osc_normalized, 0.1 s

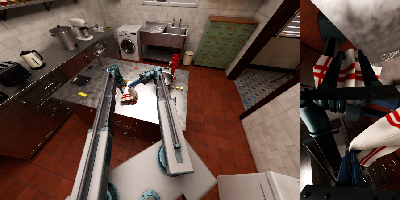R 573 -176 378, 6 97 -23, -35 -20 -92, 2. L 636 -154 224, -46 -13 -88, 26 -97 0, 37. Camera 29 -39 890, 54 -31 -78, -49 -87 0

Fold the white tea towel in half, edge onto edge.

[0.000, 0.000, 0.000, 0.000, 0.000, 0.000, 0.89, -0.003, -0.002, 0.000, 0.000, 0.000, 0.000, 0.99]
